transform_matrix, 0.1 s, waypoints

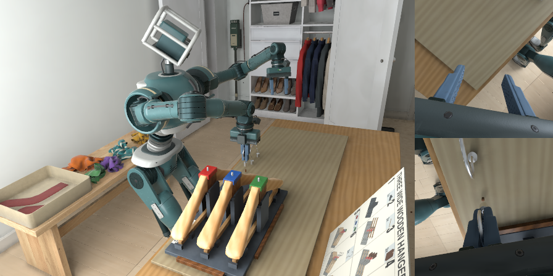R 393 -55 78, 0 0 -100, 100 0 0, 3. L 402 386 233, 13 -22 -97, -87 -50 0, 58. Base. Camera 820 -1149 678, -44 81 -40, 89 46 -6
right matrix: -0.003 1.000 0.004 0.393 1.000 0.003 -0.003 -0.055 -0.003 0.004 -1.000 0.078; gripper: 0.003
left matrix: 0.481 -0.868 0.128 0.402 -0.839 -0.497 -0.220 0.386 0.254 -0.002 -0.967 0.233; gripper: 0.058
base: 0.000 0.000 0.000

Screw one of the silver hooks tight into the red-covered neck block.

right matrix: -0.011 1.000 0.002 0.392 1.000 0.011 -0.005 -0.066 -0.005 0.002 -1.000 0.094; gripper: 0.000
left matrix: 0.481 -0.867 0.130 0.402 -0.837 -0.498 -0.227 0.386 0.262 0.001 -0.965 0.233
base: 0.000 0.000 -0.001
